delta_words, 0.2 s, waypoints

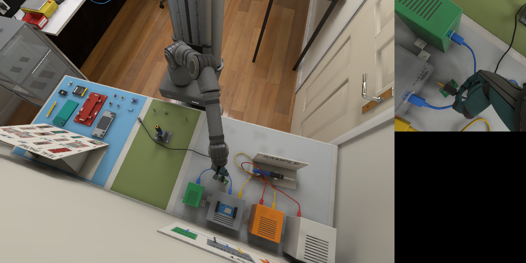R 68 864 137, 57 70 -44, -61 71 35, 0, tips 14 33 91, 16 45 91, 6 38 52. Base. Camera 900, -6 92 38, 100 7 0

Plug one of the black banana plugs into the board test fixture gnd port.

R left 2 near 7 tipnear 1 ccw 1t503515491i503487491 B500500500
